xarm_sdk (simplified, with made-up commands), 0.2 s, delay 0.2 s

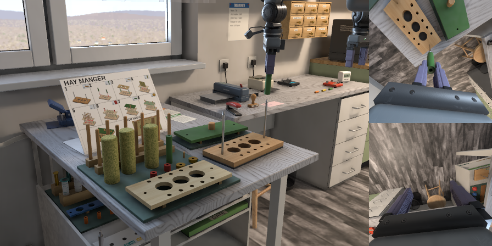R 254 -299 1043, 0 0 -100, 0 100 0, 94. L 315 197 1051, 4 -2 -100, 75 -66 4, 20. Base. Camera -559 1207 1253, 78 -55 -30, -58 -82 0
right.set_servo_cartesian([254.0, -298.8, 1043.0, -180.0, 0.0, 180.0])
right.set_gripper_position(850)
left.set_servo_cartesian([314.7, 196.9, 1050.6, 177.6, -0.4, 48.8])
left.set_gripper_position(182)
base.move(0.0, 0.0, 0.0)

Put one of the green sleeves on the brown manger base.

right.set_servo_cartesian([254.1, -298.7, 1043.0, -180.0, 0.0, 180.0])
left.set_servo_cartesian([315.0, 196.6, 1030.7, 177.6, -0.4, 48.8])
left.set_gripper_position(110)
